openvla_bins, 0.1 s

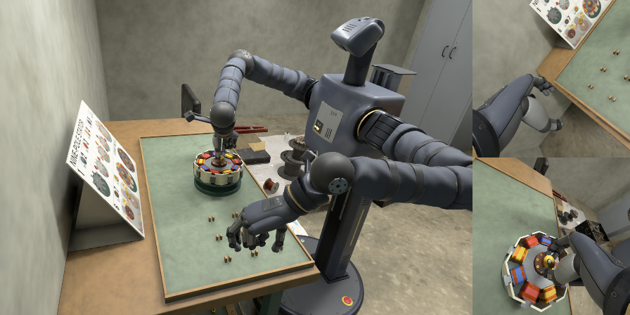R -58 -3 1038, -9 87 48, 13 -47 87, 23, tips 16 27 124, 25 65 126, 7 66 125, -10 42 56, -22 42 51. L 42 179 620, -9 87 48, 99 10 0, 62, tips 15 -8 124, 24 -85 125, 6 -85 125, -10 -40 66, -21 -39 60. Base. Camera 628, 9 -87 -48

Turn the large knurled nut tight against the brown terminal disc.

128 128 128 124 164 147 22 128 128 128 128 128 128 128 128 128 128 128 128 128 128 128 128 128 128 128 128 128 165 128 128 128 128 128 128 128 128 128 128 128 128 128 128 128 128 128 128
